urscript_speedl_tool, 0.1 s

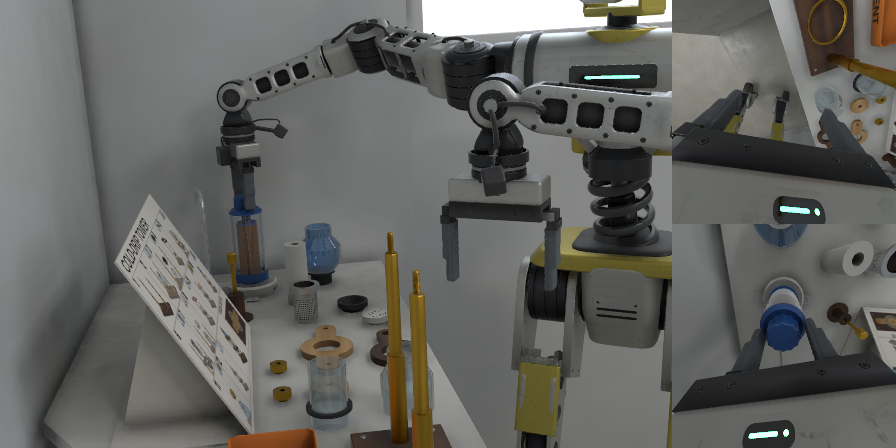R -206 355 1660, 0 100 0, 40 0 -92, 56. L 179 319 977, 0 100 0, -89 0 46, 110. Base. Camera 1307, -2 24 97, 100 6 0

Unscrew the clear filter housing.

speedl(in_tool([0.000, -0.001, 0.000, -0.04, 0.03, 2.02]), a=5) # right
rq_move(125) # right
speedl(in_tool([0.000, 0.000, 0.000, 0.00, 0.00, 0.00]), a=5) # left
rq_move(0) # left
set_base([0.000, 0.000, 0.00])
